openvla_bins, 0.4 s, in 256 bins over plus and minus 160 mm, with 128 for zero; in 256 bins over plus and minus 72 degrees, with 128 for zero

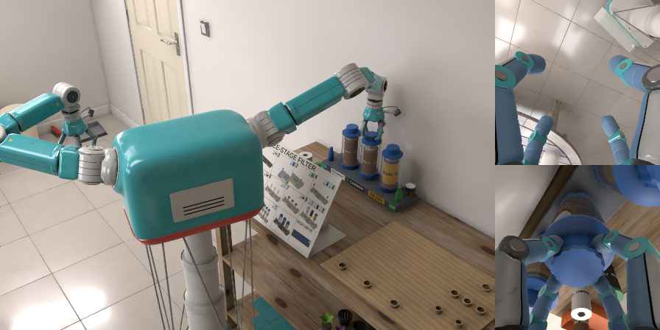R 491 -118 2143, 5 85 52, -88 28 -38, 41, tips 0 -27 123, 27 0 122, 0 28 122, -27 0 123. L -584 -50 1897, 4 85 52, 95 -19 23, 80, tips 0 46 123, 47 0 123, 0 -47 123, -46 0 123. Base. Camera 1259, -5 -85 -52

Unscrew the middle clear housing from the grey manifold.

128 128 128 128 120 124 93 128 113 134 149 128 136 128 147 135 107 128 136 128 128 128 128 128 128 161 128 128 128 128 128 128 128 128 128 128 128 128 128 128 128
